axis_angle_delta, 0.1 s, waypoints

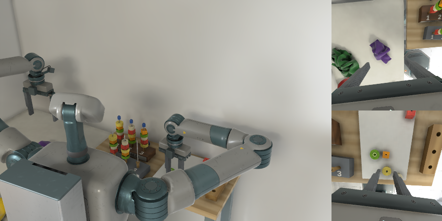R 487 -143 59, 0 0 -100, -16 -99 0, 48. L 446 495 229, 0 0 -100, 0 -100 0, 128. Base. Camera -693 -616 1090, 80 35 -49, 40 -91 1

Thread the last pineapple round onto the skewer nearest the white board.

right position: 0.0 0.0 -2.3; rotation: 0.18 0.98 0.09 0.2
left position: 0.0 0.0 0.0; rotation: 0.76 -0.65 0.05 0.1
base: 0.0 0.0 0.0
